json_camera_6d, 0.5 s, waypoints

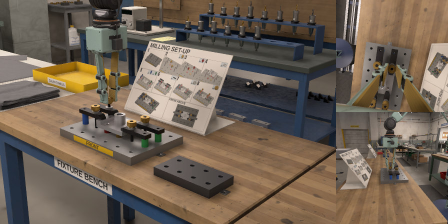R -208 -58 1590, -1 95 32, 65 -23 72, 29. Camera 1436, 1 -95 -32
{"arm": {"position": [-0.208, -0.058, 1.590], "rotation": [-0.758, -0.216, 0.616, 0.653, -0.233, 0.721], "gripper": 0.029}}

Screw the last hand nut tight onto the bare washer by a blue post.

{"arm": {"position": [-0.208, -0.050, 1.594], "rotation": [-0.710, -0.232, 0.665, 0.704, -0.219, 0.676], "gripper": 0.000}}
